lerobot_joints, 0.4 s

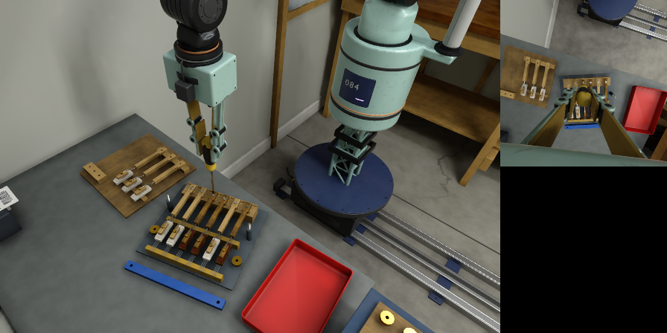R joints 3 40 100 0 40 169, 818 -46 229, 0 0 -100, -14 99 0, 31. Torso joints 148. Base. Camera 1207 422 785, -53 -46 -72, -66 75 1
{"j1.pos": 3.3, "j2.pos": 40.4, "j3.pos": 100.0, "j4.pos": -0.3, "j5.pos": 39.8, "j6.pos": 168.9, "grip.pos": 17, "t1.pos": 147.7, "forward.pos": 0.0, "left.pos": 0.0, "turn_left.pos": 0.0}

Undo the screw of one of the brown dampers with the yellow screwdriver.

{"j1.pos": 3.4, "j2.pos": 40.7, "j3.pos": 100.3, "j4.pos": 0.3, "j5.pos": 38.9, "j6.pos": 168.3, "grip.pos": 12, "t1.pos": 147.7, "forward.pos": 0.0, "left.pos": 0.2, "turn_left.pos": 0.0}
